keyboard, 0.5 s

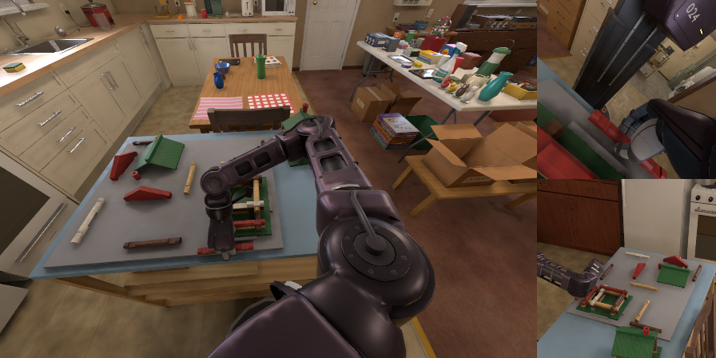R -103 503 183, 0 100 0, 11 0 -99, 13, tips 12 26 105, 20 52 106, 5 52 105, -8 34 53, -17 33 48. Base. Head -45 49. Camera 1356, 0 76 65, 100 0 0

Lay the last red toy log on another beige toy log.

> d4 r51 w9 e14 x13 index 0 -1 -1 ring 0 0 -2 little 0 0 -2
